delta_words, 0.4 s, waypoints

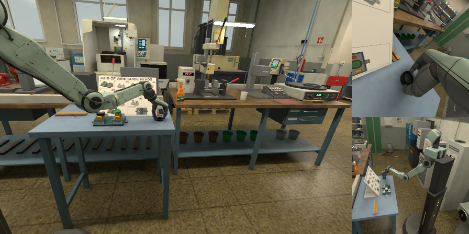R -92 439 1090, 0 100 0, 82 0 58, 28, tips 19 24 149, 19 89 150, 8 52 80, -13 49 71. Base. Camera 1320, 2 37 93, 100 -5 0

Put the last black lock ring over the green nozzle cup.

R left 7 up 26 near 2 tipaway 0 close 14t500510498i501489499m500501496r500501496 B500500500
